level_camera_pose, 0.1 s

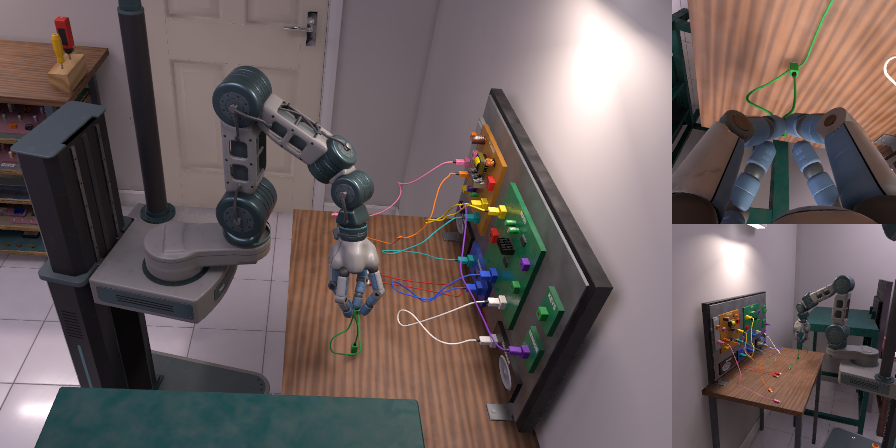R 121 903 851, 10 94 -33, 88 -24 -41, 17, tips 0 -11 158, 14 0 159, 0 26 158, -25 0 157. Base. Camera 1068, 6 62 78, 100 -9 0
R530726463510594467588476459017t500500500i500500500m500500500r500500500 B500500500

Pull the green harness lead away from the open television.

R532729459510593466586475456016t500501499i493500497m500501500r499500500
